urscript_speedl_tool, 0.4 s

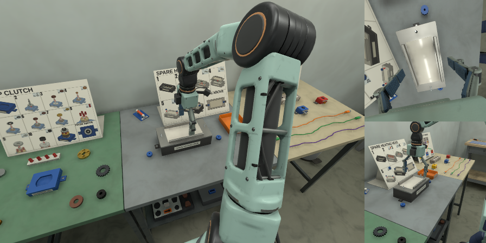R 19 526 569, -1 100 0, 32 0 -95, 128. Base. Camera 649, 0 67 74, 100 0 0

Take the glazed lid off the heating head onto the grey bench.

speedl(in_tool([-0.024, -0.007, 0.025, 0.01, -0.01, 0.05]), a=5)
rq_move(19)
set_base([0.000, 0.000, 0.000])
